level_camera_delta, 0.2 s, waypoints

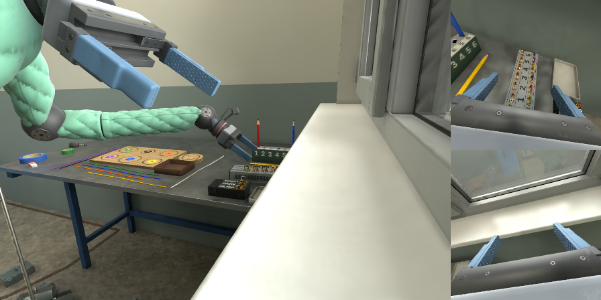R -43 8 267, 77 56 -32, -38 0 -92, 110. L 80 264 905, 77 60 -21, -27 0 -96, 110. Camera 367, -1 27 96, 100 4 0

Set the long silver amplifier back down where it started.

R500500500 L476464507499500497500
